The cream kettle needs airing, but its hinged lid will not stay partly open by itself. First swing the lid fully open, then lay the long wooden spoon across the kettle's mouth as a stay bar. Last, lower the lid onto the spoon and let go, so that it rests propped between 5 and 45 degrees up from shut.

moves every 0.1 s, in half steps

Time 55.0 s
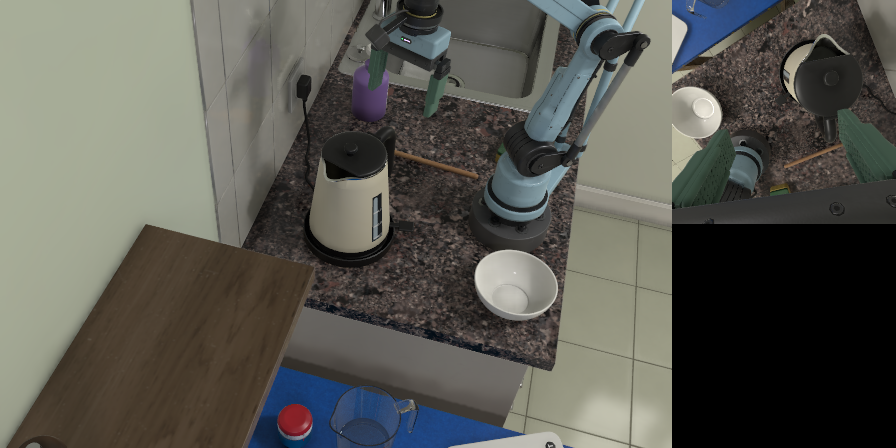C548 R532695494493600493419499559094

R500500500500500500460
R494508503494498503460
R485522510486496508460
R476534514480494512460
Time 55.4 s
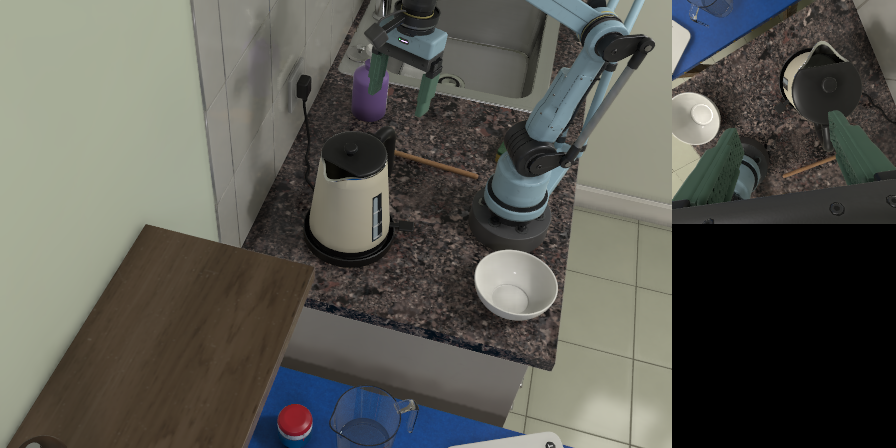C548 R530698495489598486418499557071

R471542516473492515464
R470544517471492516500
R470544520471492516500
R470544520471492518500
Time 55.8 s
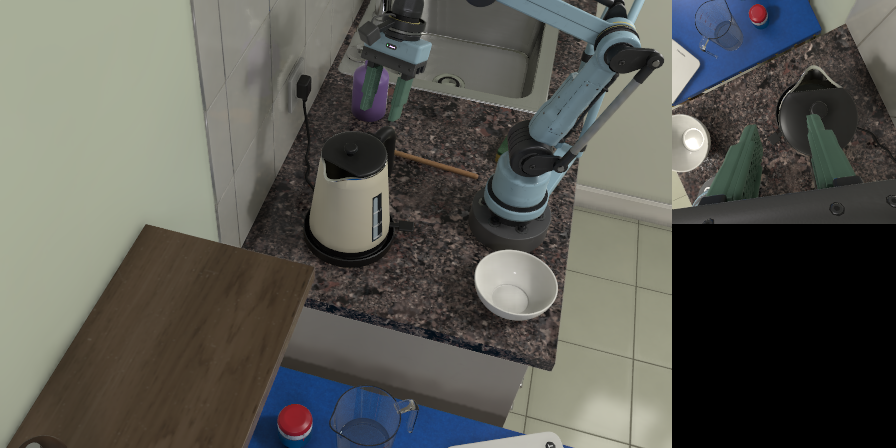C548 R523708499480591464415502552042

R471544518471492518500
R473544519471492518500
R473542519472492517500
R476538519473494515500
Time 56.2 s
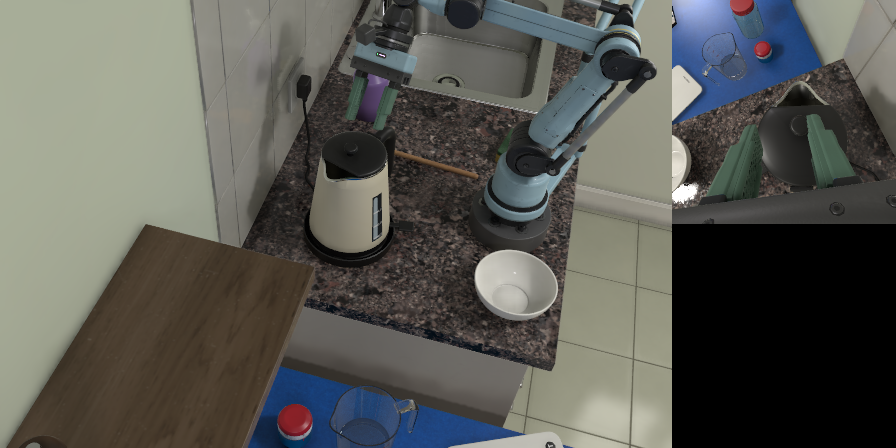C548 R517717503471578444412501547042

R480534516476494514500
R487522511485496510500
hold
hold
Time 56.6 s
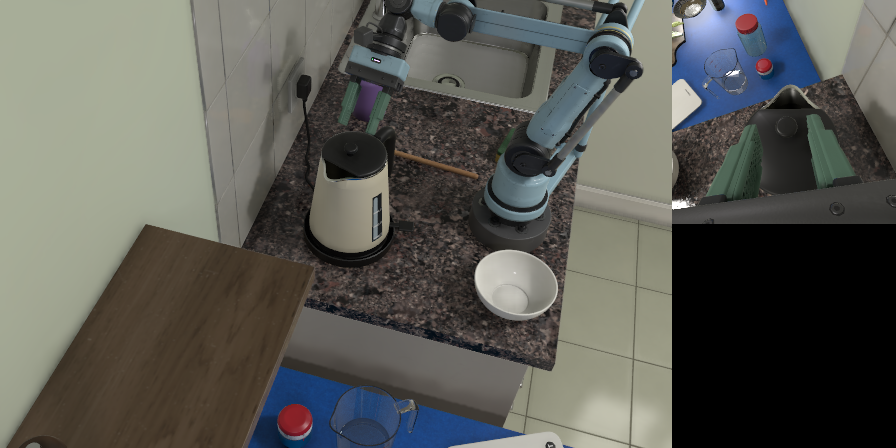C548 R515721505468571437411500545042

R498502499500500500500
R494514490
R491524483
R490526481
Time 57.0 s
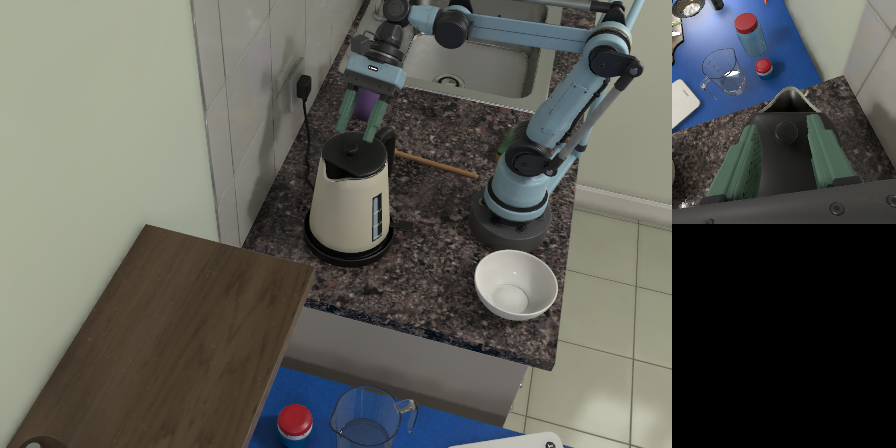C548 R514724503468571437410500545042

R491522483500500500478
R493520487
R494514490
R497508494
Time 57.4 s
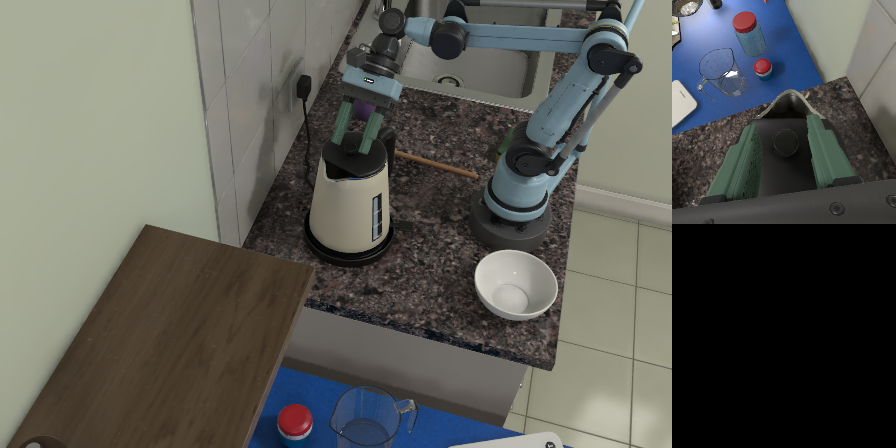C548 R512728500468571437410500544039

hold
hold
hold
hold
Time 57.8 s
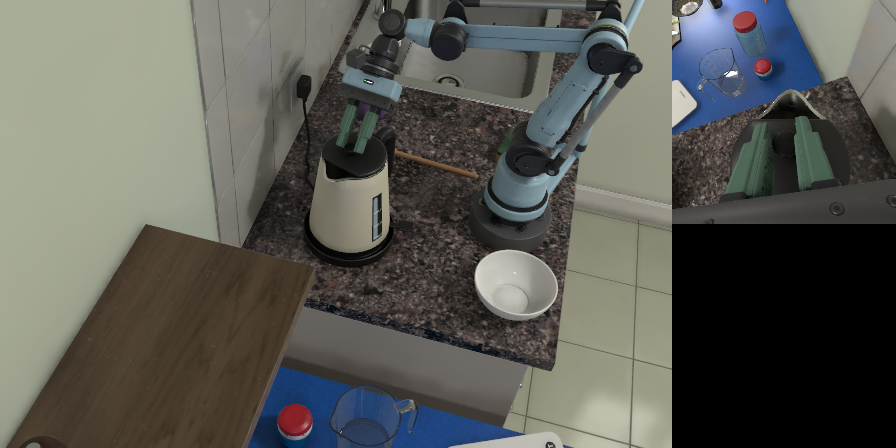C548 R512728500468571437410500544023

R500500500500500500496
hold
hold
R503482506496500507500
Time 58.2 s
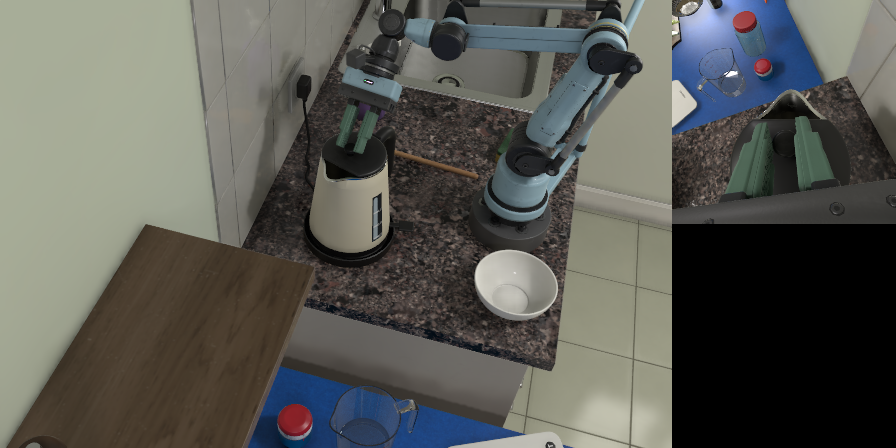C548 R512728500468570436410500544023

R510462515491502516500
R519450527488504521500
R525450537486506524500
R532456545486508524500
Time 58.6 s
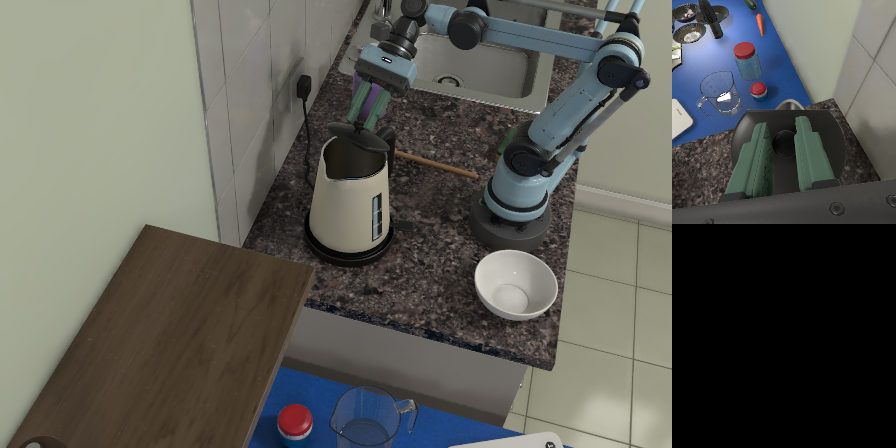C548 R517717506455557431413490548023

R536466550487510523500
R534480549487510520500
R528490543487510515500
R521498532492508509500
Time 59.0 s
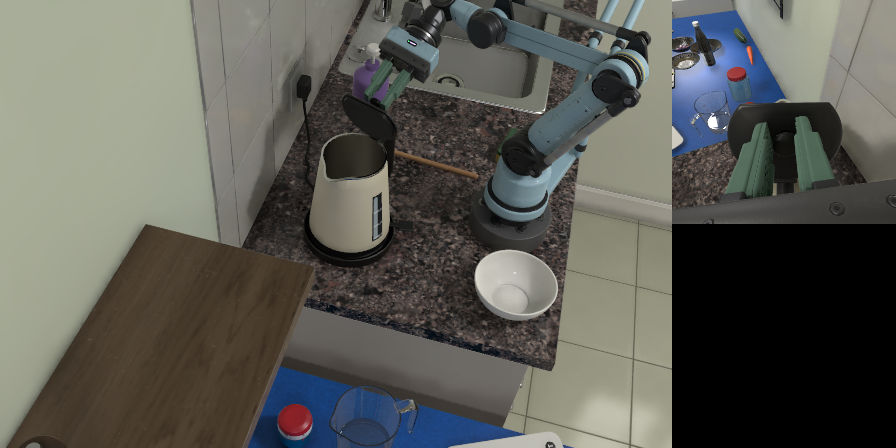C548 R524713515444543429418483555023

R513502521494504506519
R508502511
R502502505500502500500
hold
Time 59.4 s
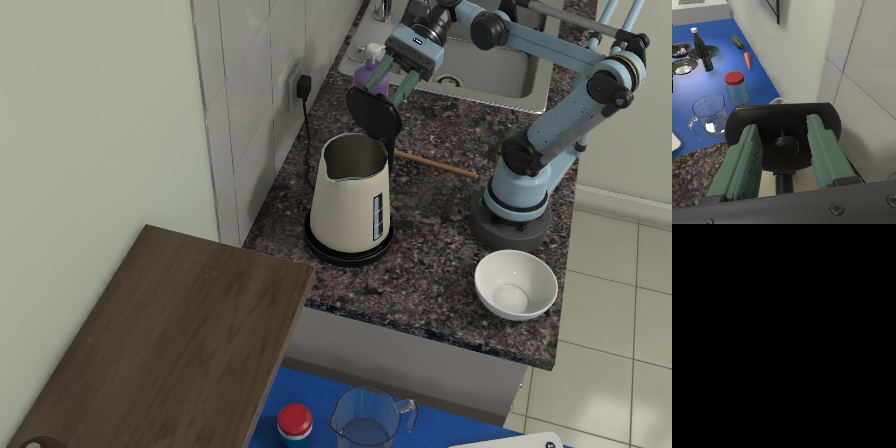C548 R525714517442540429419483556042

hold
hold
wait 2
R513494514504498500500
R523488529511494501500
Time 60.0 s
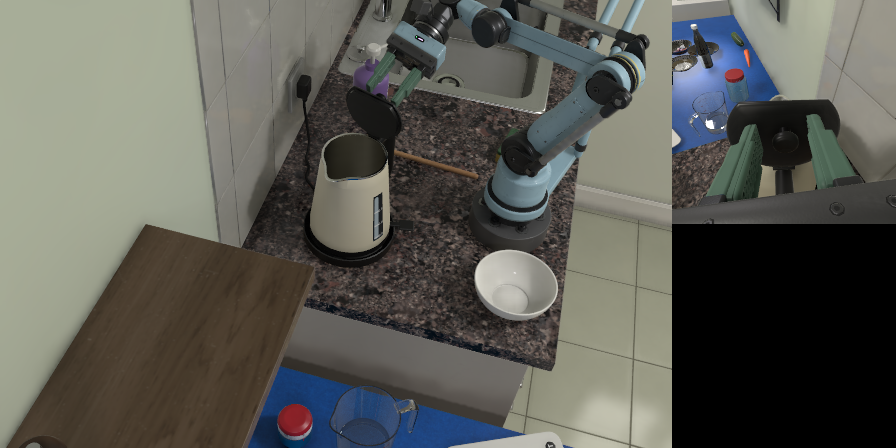C548 R527713519443542430419481555042

R522492531519488504500
R514502524527482506500
R510512524531478506500
R508518527531478506500
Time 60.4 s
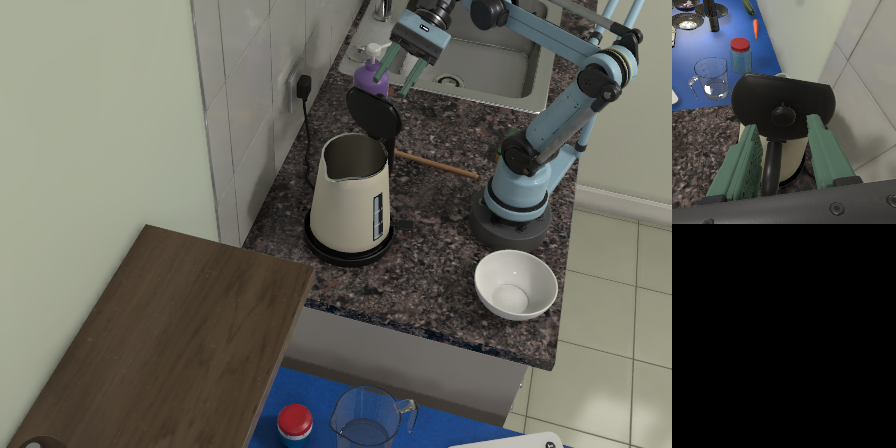C548 R530714525450553432413469539042

R504524530531478506500
R503528531531478506500
R502532533531478506500
R500536532531480506500
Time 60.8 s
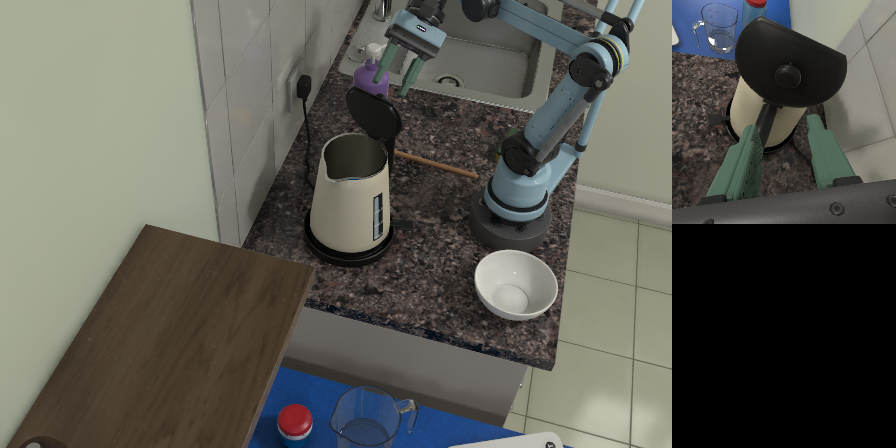C548 R530720532458566438411458516042

R499538531531480506500
R500540532531478506500
R502542529528478507500
R503544527528478507500
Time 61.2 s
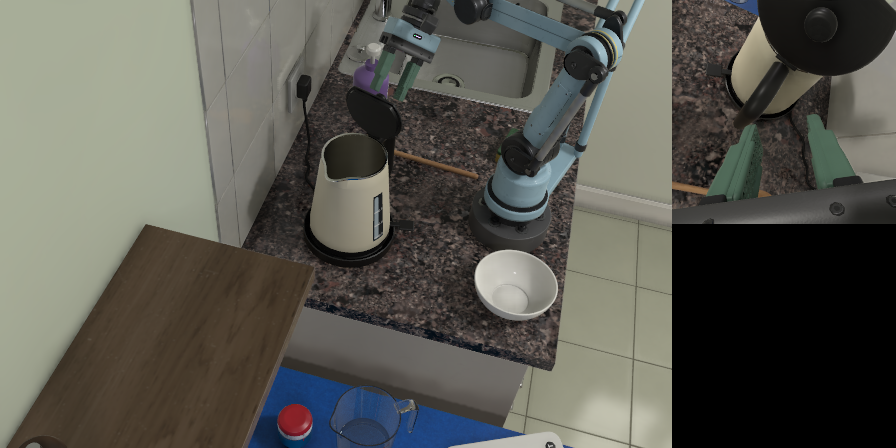C548 R530729538464577447412453491042

R502546524531478506500
R504546521531478506500
R507548520531478506500
R510548519531478506500
